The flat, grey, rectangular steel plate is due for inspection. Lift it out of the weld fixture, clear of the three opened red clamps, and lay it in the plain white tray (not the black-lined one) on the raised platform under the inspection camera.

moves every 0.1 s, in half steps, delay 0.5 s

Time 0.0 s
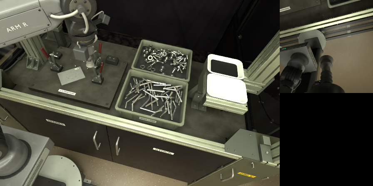C555 R463599348500600500596500474040e386573314

hold
R496506508
R487518520
R475532539
R465546555500502500500
R458556565500504500500
R454562571500504500500
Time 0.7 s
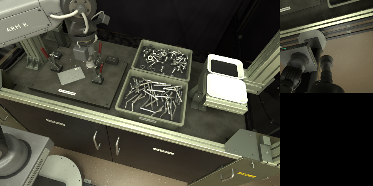C555 R463600348500600500596500473040e386573314

R454562573500504500500
R454562573500504500500
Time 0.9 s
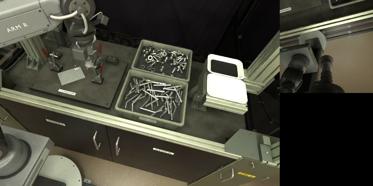C555 R461602351500600500596500473040e385573313

R452562573502504500500
R452562573502504500500
